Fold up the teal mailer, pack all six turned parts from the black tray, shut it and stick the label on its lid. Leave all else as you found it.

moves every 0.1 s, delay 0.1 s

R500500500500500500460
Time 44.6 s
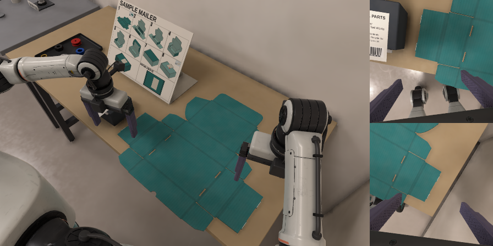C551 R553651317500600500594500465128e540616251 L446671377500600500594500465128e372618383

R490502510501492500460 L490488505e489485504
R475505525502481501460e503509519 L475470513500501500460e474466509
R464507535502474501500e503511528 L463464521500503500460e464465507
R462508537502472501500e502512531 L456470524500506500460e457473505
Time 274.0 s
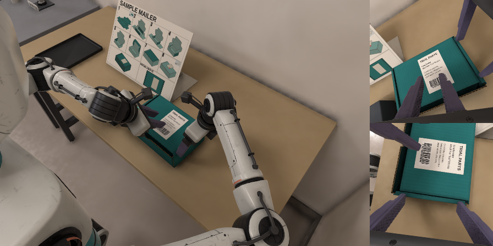C551 R509681370477595522568500574112e539628282 L482665382537580548557521421034e398626394

L522506522482487500500
L528511530484493507500
L529516530486497509500
L526521526489500509500
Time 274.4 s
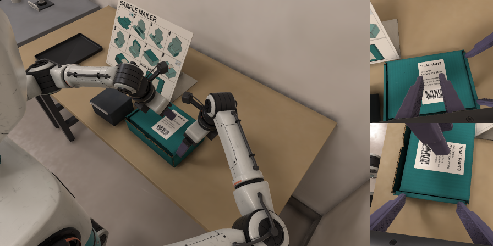C551 R509681370476595522568500574112e539629282 L491667391528591532574501432034e403627391

L522524523491501508500
L515524516495501505500
L506523507
L493515494500501500500
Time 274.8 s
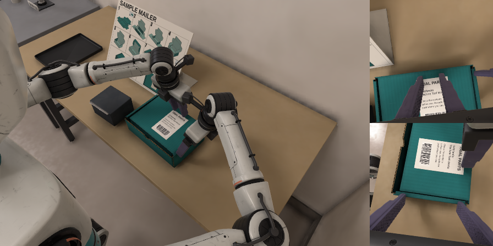C551 R509681370476594522568500574112e539629282 L500677400516597517574500433034e415625384

L484506483
L478505478e480510512
L477505476500500501500
L476505475
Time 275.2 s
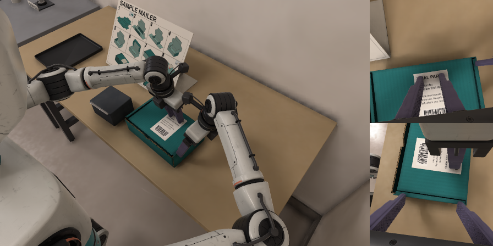C551 R509681370476594522567500574111e539629282 L493680394518597519574500432034e407630388

R501514499 L476505474
L476505474
L478505477
L486505485
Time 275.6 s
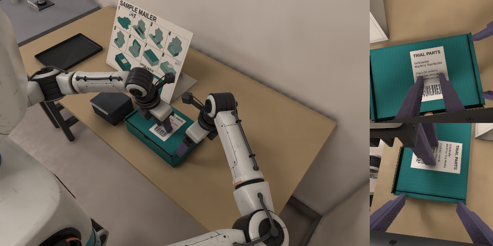C551 R509681370475594522567500574111e539629282 L484680383518597519574500432034e401634390

L494505494
hold
hold
L496505496
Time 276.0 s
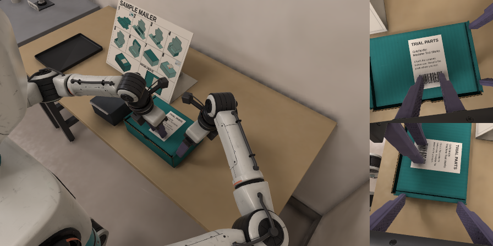C551 R509681370475594522567500574111e539629282 L481680381517597519574500432034e400635390

L493504493
L493500492
R502510499 L493492494499500501530e499493503
R502490499 L494473498e498472510
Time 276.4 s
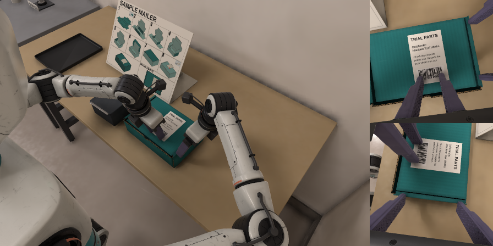C551 R509681370475594522567500574111e539629282 L479680378517597518574500432034e400635390

R502467497 L491458502e496454514
R500451488500501499500 L478457504e482451517
R500452476 L464464505e469455517
R500458467 L458469507e461466515
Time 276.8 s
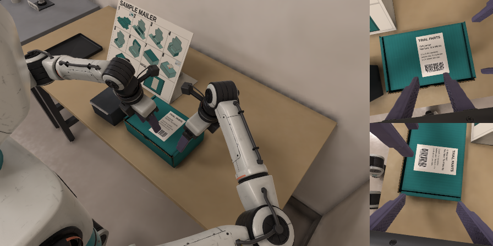C551 R509666366477595521568500574111e541621280 L471663379517597518574500432064e392615398

R501465464e505491485 L460473507e461471510
R501479476e505489482 L475484504e474481505
R500494491 L491496502
R500500499
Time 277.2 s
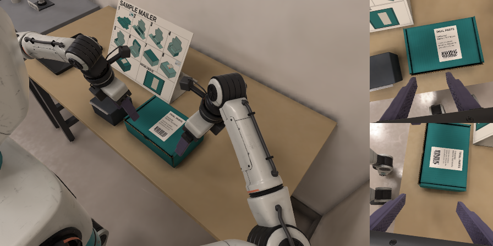C551 R510654354478595522568499573111e544617272 L458654381517597518574500432064e380606400

hold
hold
hold
hold
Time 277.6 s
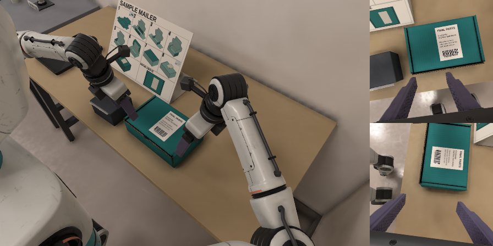C551 R509654354477595521568500574111e544617272 L458654381516597518574500432064e381606400

hold
hold
hold
hold
